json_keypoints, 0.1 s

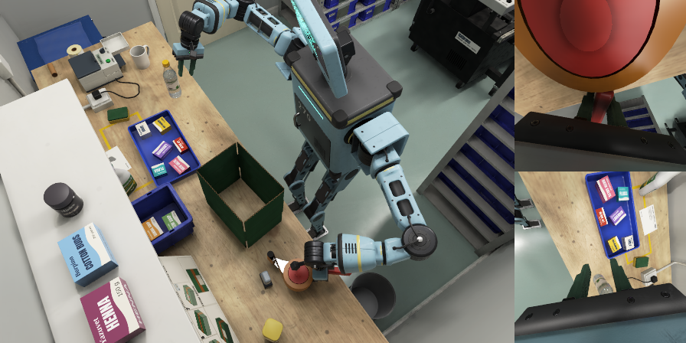R 435 -416 311, 34 9 -94, 94 0 34, 36. L 296 480 51, -24 14 -96, -54 -84 1, 22. Base. Camera 638 676 1398, -20 -44 -87, -89 45 -2
{"right": {"points": [395.1, -427.0, 423.3, 409.1, -416.2, 301.4, 461.7, -416.0, 320.2]}, "left": {"points": [324.8, 463.1, 166.3, 284.4, 462.9, 51.4, 306.9, 498.1, 51.0]}, "base": [0.0, 0.0, 0.000]}

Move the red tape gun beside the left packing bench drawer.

{"right": {"points": [393.8, -427.3, 423.6, 408.0, -416.4, 301.7, 460.5, -416.2, 320.6]}, "left": {"points": [323.1, 463.3, 138.7, 290.8, 472.0, 23.0, 301.6, 488.8, 23.0]}, "base": [-0.2, -0.1, 0.000]}
